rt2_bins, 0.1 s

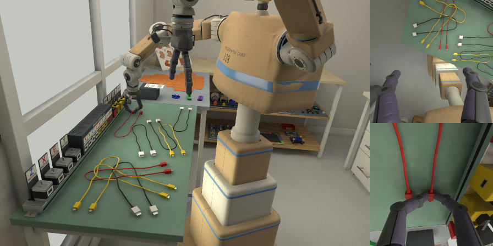R 404 -485 16, -3 -32 -95, 90 -42 11, 5, tips 0 -12 144, 0 10 146. L 377 161 362, 0 0 -100, 0 -100 0, 126, tips 0 75 146, 0 -74 147. Base. Camera 642 881 583, -34 -84 -42, -94 35 5

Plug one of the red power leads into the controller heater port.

0 128 132 137 129 129 139 255 128 127 130 128 129 131 128 128 128 128 128 128 0 128 128 128 128 128 128 128 128 128
